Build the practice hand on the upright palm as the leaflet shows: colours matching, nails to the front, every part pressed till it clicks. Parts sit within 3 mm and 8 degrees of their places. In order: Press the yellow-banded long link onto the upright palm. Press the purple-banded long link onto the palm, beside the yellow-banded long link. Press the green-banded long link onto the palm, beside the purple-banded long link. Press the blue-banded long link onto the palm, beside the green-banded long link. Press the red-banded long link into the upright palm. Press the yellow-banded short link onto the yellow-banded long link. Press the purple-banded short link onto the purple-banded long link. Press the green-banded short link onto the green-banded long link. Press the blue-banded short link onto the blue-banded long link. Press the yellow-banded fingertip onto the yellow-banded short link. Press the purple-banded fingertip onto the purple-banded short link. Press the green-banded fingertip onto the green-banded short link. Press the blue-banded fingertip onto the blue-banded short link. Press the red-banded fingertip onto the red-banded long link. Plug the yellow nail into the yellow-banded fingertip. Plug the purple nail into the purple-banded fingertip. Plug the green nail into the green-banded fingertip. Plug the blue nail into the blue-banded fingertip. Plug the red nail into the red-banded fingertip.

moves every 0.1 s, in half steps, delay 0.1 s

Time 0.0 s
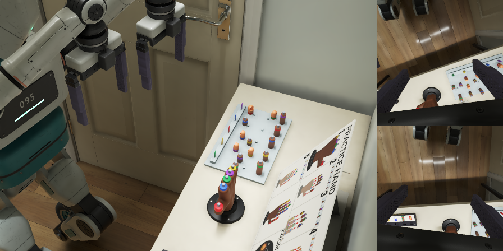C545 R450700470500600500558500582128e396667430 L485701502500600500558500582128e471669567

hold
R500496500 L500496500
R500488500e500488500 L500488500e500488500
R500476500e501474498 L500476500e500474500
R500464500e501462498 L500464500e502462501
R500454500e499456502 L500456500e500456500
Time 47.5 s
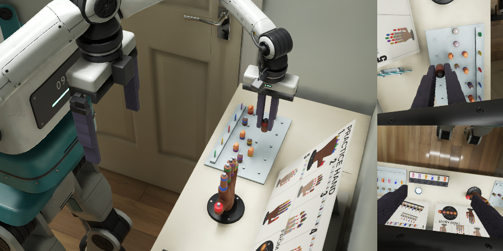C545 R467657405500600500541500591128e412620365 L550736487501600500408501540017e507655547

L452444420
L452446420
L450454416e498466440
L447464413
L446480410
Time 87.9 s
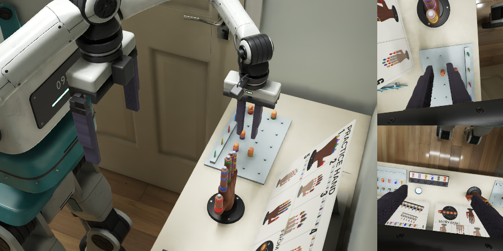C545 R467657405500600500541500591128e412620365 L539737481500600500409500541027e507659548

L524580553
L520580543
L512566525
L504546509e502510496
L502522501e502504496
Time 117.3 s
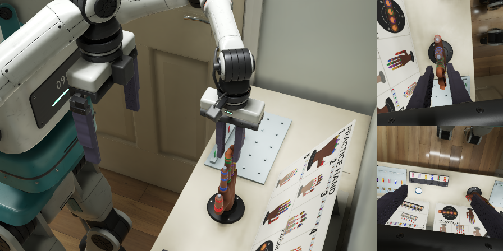C545 R467657405500600500541500591128e412620365 L523719446500600500408500539027e509650520

L503446515
L508454532
L516476559500502500500
L523500580
L524524590e495512581
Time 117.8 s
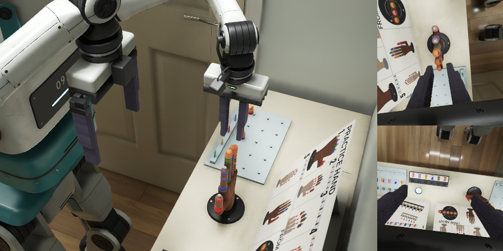C545 R467657405500600500541500591128e412620365 L526708456500600500408500540027e508646526

L525542593502502501500
L523556587
L522568582
L519574578500502500500
L519576578
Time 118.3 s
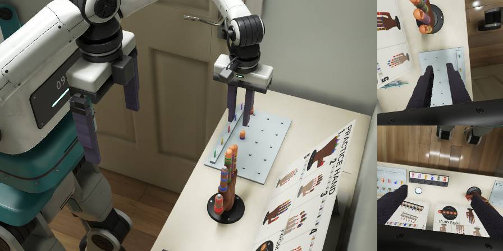C545 R468657405500600500541500591128e412620365 L532723479500600500409500541027e506654548

L519574578500502500500
L521574579
L522574578500502500500e480530546
L520576577e477524542
L518578569
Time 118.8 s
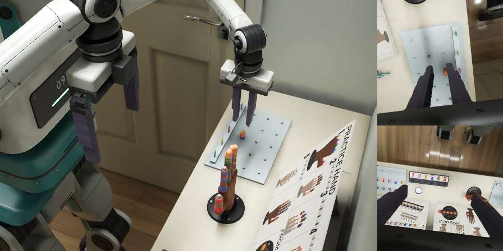C545 R467657405500600500541500591128e412620365 L538743501500600499410500543027e501664564

L515578556501502498500
L509566534
L504548514
L503524504
L500508500
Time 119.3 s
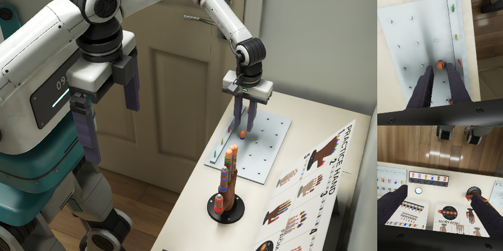C545 R467657405500600500541500591128e412620365 L541760511500600500410500544027e498671569

hold
hold
L500516500500498500500
L498534499500496500500
L497538501
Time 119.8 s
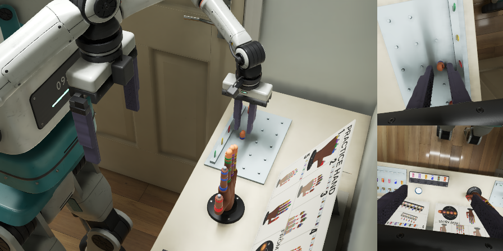C545 R467657405500600500541500591128e412620365 L540763511500600500410500543027e498671569

L500534500
L500522500
L500512500
hold
hold
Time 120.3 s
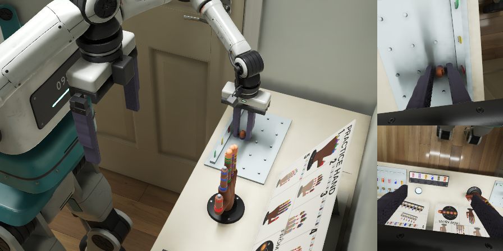C545 R467657405500600500541500591128e412620365 L540770511500600500409500542027e499674568

L500500500500500500473
hold
hold
hold
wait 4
L500480500
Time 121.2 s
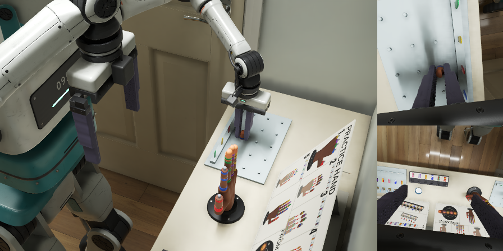C545 R467657405500600500541500591128e412620365 L540770511500600500409500542015e499674568

L499456497
L498432487
L492416473e504470493
L487412452502498501500e510462481
L480418435
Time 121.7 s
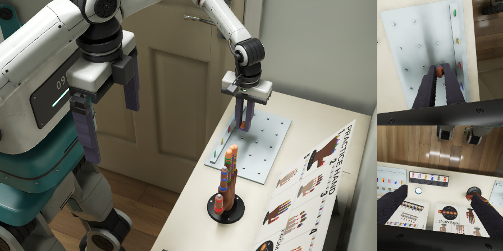C545 R467657405500600500541500591128e412619365 L540756508501600500409501542015e498670569

L480422428
L481420426
L480422428499498502500
L480422428
L481422426e515456442
